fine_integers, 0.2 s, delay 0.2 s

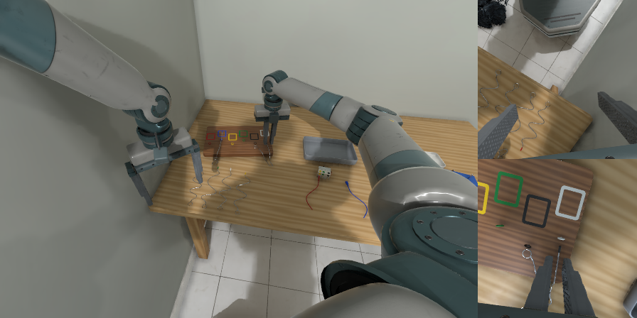R 662 -522 50, 0 0 -100, -42 -91 0, 16. L 515 -85 181, 0 0 -100, 0 100 0, 128. Camera 126 -46 639, 61 -37 -70, -52 -85 0
66217,-52202,5025,-30670,6784,8,1600,51541,-8505,18117,9,-31402,-31,12800

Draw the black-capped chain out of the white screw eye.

66602,-52369,3385,-30544,7279,37,1600,51537,-8505,18119,9,-31412,-14,12800
